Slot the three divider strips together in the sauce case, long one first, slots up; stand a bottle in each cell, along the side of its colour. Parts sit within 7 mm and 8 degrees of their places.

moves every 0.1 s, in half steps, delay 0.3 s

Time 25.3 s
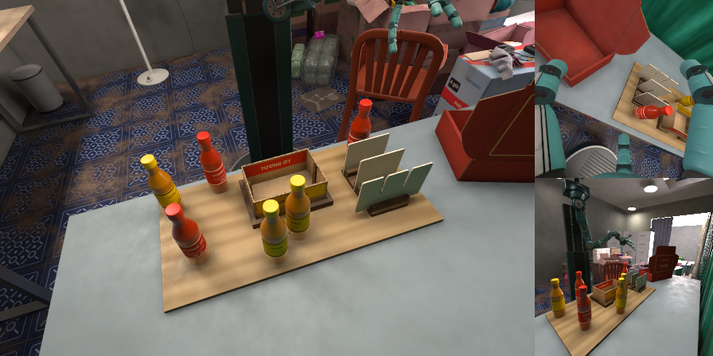C548 R588568432523563426406495466148t500416653i573542653m427542653e502563484

hold
B505500495
B518500483
B534499468
R499504487 B545498458
B546498458
B537499466
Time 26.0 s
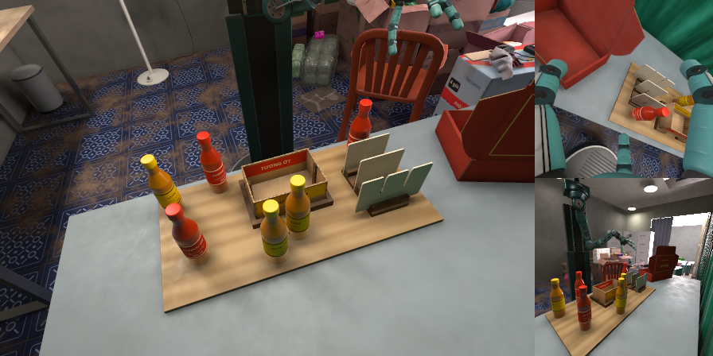C548 R586567425521562425405495469148t500416653i573542653m427542653e502563480

B522500481
hold
R504492524
hold
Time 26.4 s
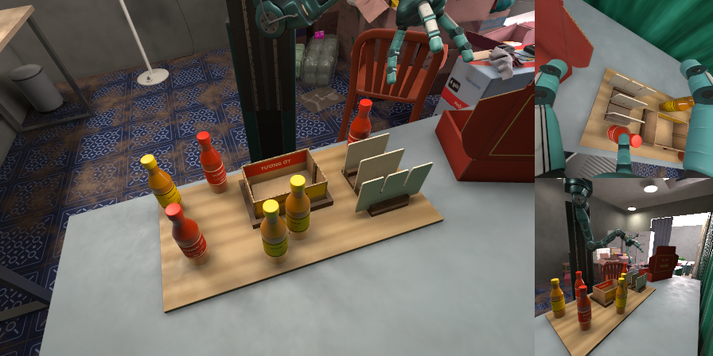C548 R575569391512564424402496481148t500416653i573542653m427542653e498563458

hold
hold
hold
hold
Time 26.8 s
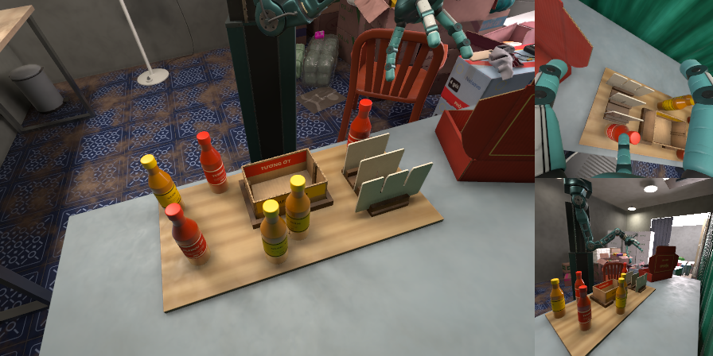C548 R576567396512563423402495480148t500416653i573542653m427542653e498563458

hold
hold
hold
R498506489503502499500t500505500i495497500m505497500
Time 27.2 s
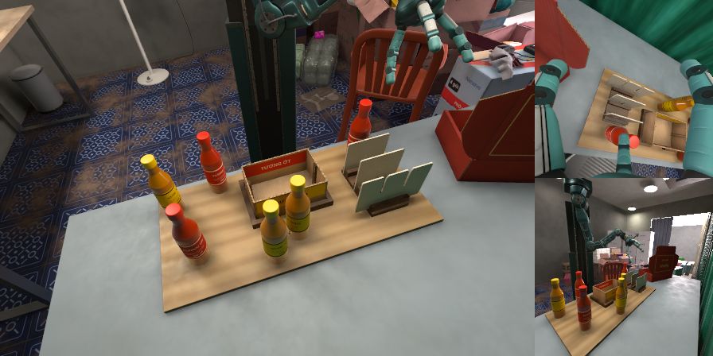C548 R575568394512563423402495480148t500416653i573542653m427542653e498563458

R495512482507502500500t500511500i491495500m509495500
R493514481510504499500t500512500i490494500m510494500
R493514481513506499500t500510500i491495500m509495500
R492518478516508498500t500506500i491495500m509495500
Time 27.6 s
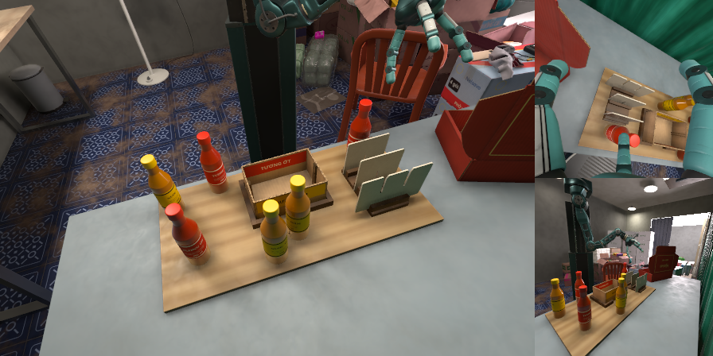C548 R575569393512565425402496481141t500421653i568539653m432539653e499563458

R491522473517508499500t500505500i491495500m509495500
R490526467519508500500t500505500i491495500m509495500
R489526465520508499500t500506500i491495500m509495500
R490524467520510499500t500507500i490494500m510494500
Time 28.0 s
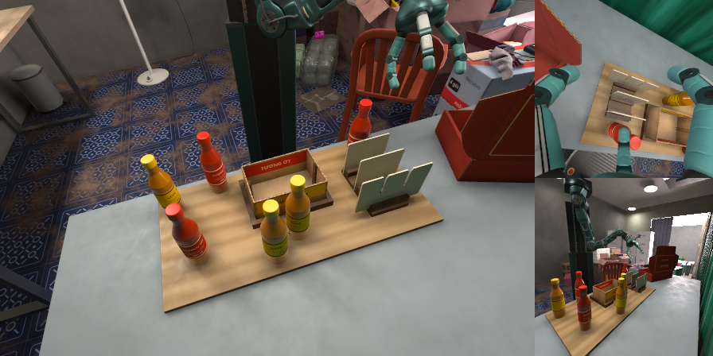C548 R574572389509571431401498486119t500431653i558534653m442534653e500562455

R491524470520510499500t500508500i490494500m510494500
R491524470520508499500t500508500i490494500m510494500
R489524469520508499500t500508500i490494500m510494500
R490524467520510499500t500508500i490494500m510494500
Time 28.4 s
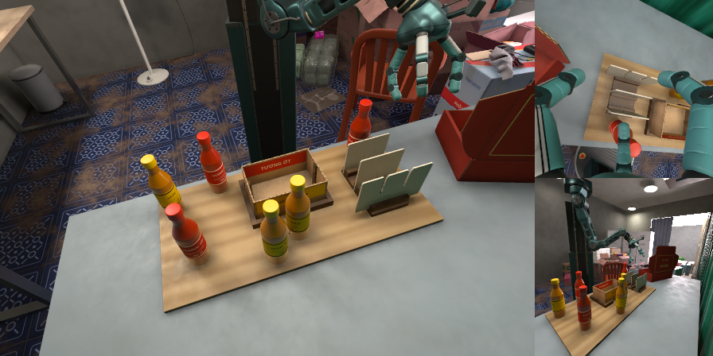C548 R571578382505581441400501492098t500438653i547527653m453527653e503561451

R488526466520510499500t500508500i489494500m511494500
R488526466520508499500t500511500i489494500m511494500
R489526469520508499500t500512500i489494500m511494500
R491524470520510499500t500512500i490494500m510494500
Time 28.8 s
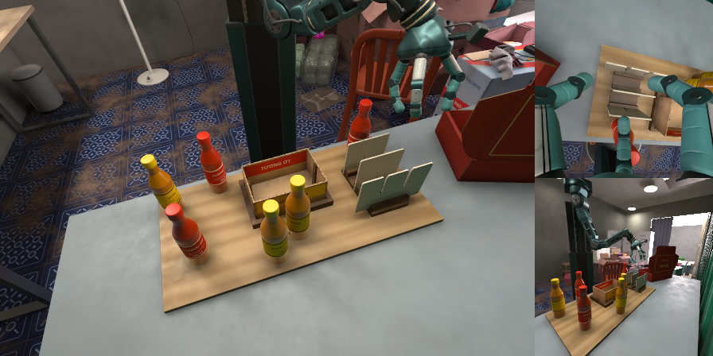C548 R569584376502589454400502499073t500448653i536521653m464521653e505559444

R490524467520510499500t500513500i495497500m505497500
R490526467520508499500t500513499i496498499m504498499
R489526469520508499500t500503499i495497498m505497498
R489526469519510500500t500511495i483490492m517490492
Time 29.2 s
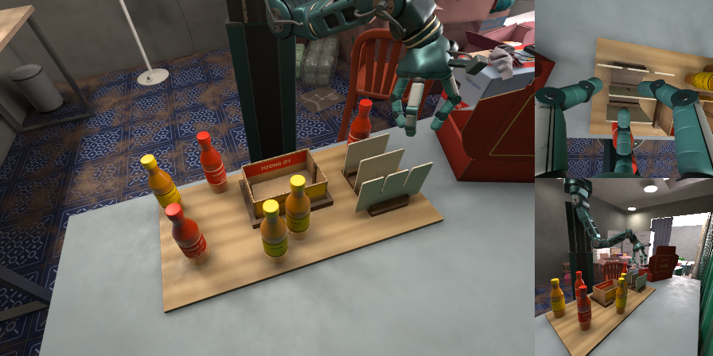C548 R566590368500595470400503507043t500464653i523513653m477513653e508555435

R491526470517510499500t500504500i500500501m500500501
R491528470518508497500t500502501i504502502m496502502
R491528473518508497500t500499503
R494526477517508499500t500501501
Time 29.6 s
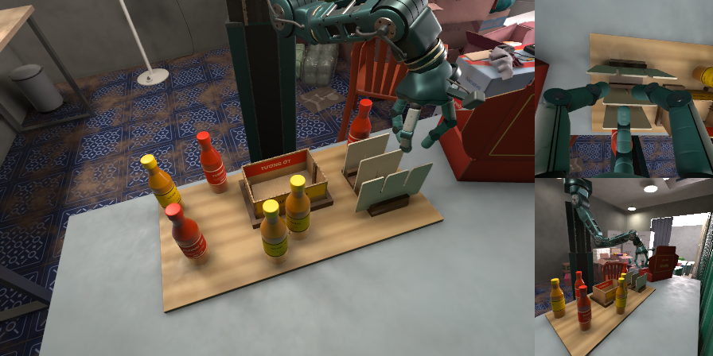C548 R565596363499598482401502514023t500473650i514508649m486508649e509552429

R495522482514506500500
R496516488510504499500t500501500
R497512493506502499500
R498508499503502499500
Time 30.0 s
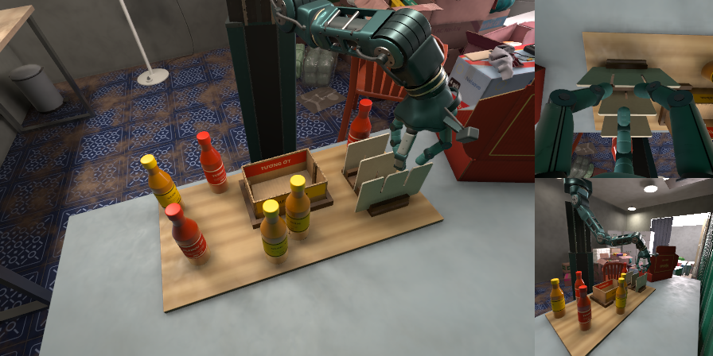C548 R563602358499600496402500520033t500475653i521512653m479512653e511546420

hold
hold
hold
R497518501
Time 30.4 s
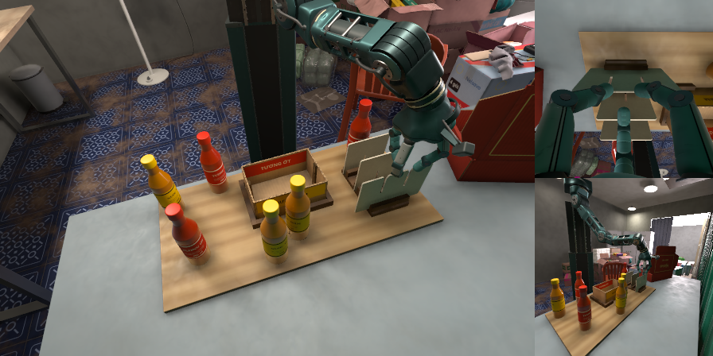C548 R562604357500600500402500522033t500475653i521512653m479512653e511543417

R496538500t500503500i497498500m503498500
R497546501t500505500i495497500m505497500
R500542500498500499500t500505500
R500532500t500505500i495497500m505497500
R500522500t500505500i495497500m505497500
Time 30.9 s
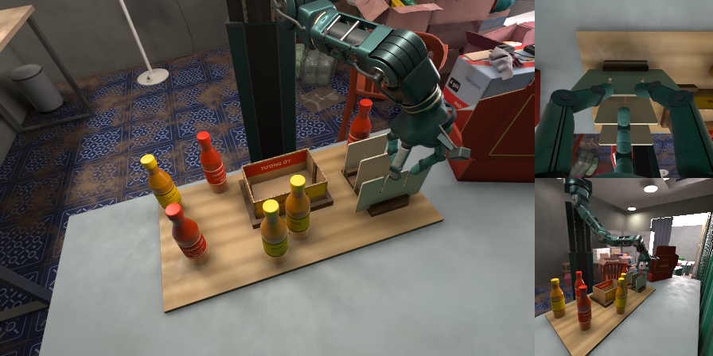C548 R562609357500600500402500522031t500477653i520512653m480512653e511543416

Rt500505500i495497500m505497500
Rt500505500i495497500m505497500
Rt500505500i495497500m505497500
Rt500505500i495497500m505497500
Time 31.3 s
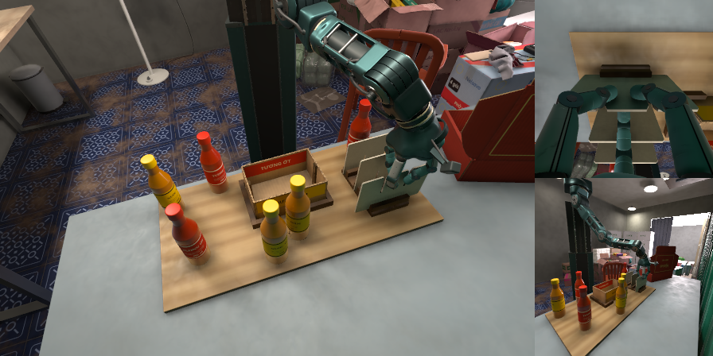C548 R562615357500600500402500522019t500482653i515509653m485509653e512542416

Rt500505500i495497500m506497500
Rt500506500i499499499m501499499
Rt500506499
Rt500506497i491495495m509495495
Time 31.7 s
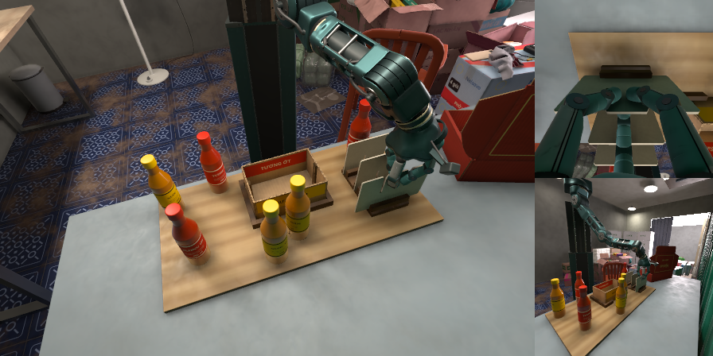C548 R562615356500600499402500522007t500488653i510506654m490506654e512542416

Rt500513492i480489488m522487487
Rt500521486i472484479m531482477
Rt500523484i470483475m533481473
hold
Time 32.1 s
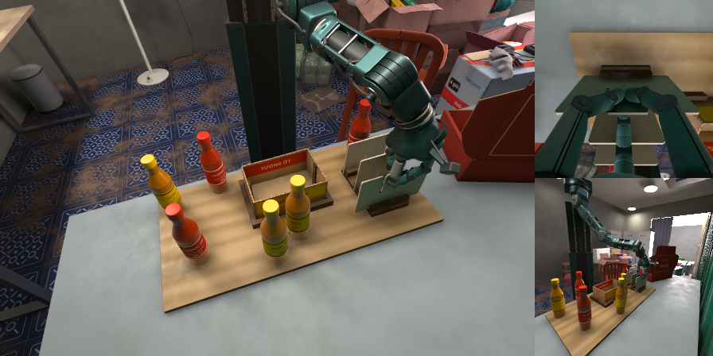C548 R562615357500600499402500522003t500492653i508504652m490506654e512542416

R500496500i472484476
R500482500
R498464499
R497446498
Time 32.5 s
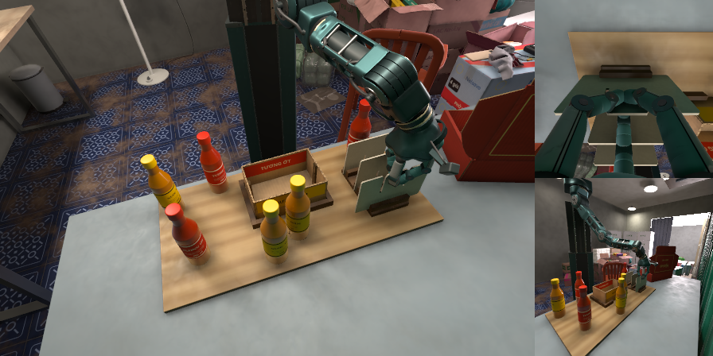C548 R562615357500600500402500522000t500493652i506503652m491505653e512542416

R491436499
R471432498
R448432495502500501500
R430436491
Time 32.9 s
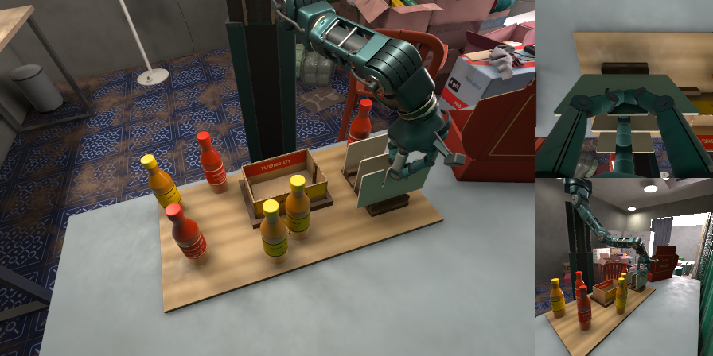C548 R561607356500600499402501522000t500493651i506503652m491505653e510544418

R419438489
R412444493504500500500
R411450498
R410456504
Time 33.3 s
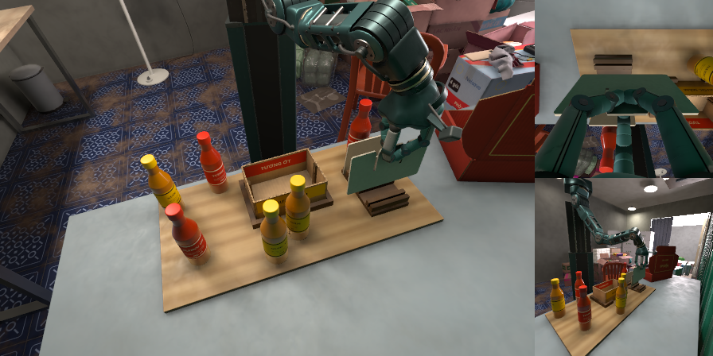C548 R550592355500600499402500522000t500493651i506503652m491505653e503547418

R406464513
R404474524
R406484532
R407498540503500502500
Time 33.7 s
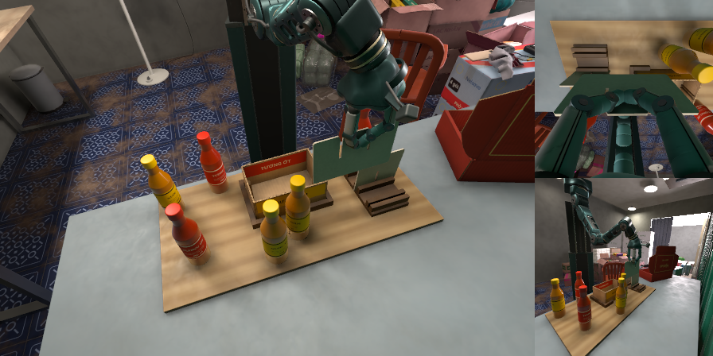C548 R530582355500600501402500522000t500493651i506503652m491505653e495549418

R412512544
R430530538
R447542530
R468546517
